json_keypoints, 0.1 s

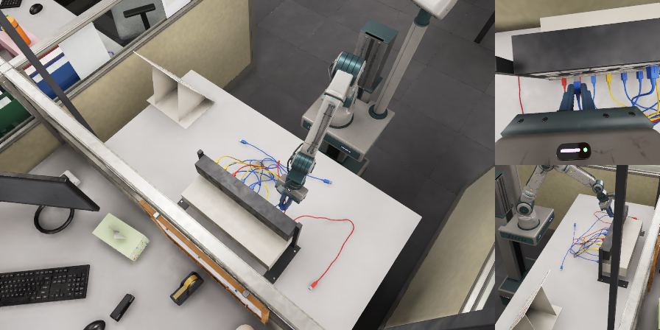R 648 107 200, 42 0 -91, -2 -100 -1, 13. Base. Camera 1088 348 1431, -35 -33 -88, -63 77 -4
{"arm": {"points": [597.8, 106.4, 309.4, 648.1, 123.1, 200.5, 647.5, 90.4, 200.1]}, "base": [0.0, 0.0, 0.000]}

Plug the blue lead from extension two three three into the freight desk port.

{"arm": {"points": [602.8, 105.9, 309.2, 653.1, 116.3, 200.3, 652.7, 96.3, 200.1]}, "base": [-0.1, 0.0, 0.000]}
